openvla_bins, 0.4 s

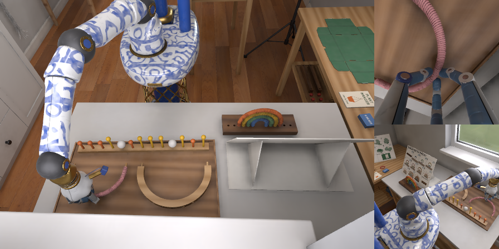R -327 243 828, 4 57 82, -1 82 -57, 14, tips 0 -17 147, 12 7 145, -12 7 145. Base. Camera 836, -4 -59 -81

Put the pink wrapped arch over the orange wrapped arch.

158 78 98 128 128 128 0 128 128 128 128 128 128 128 127 129 128 128 128
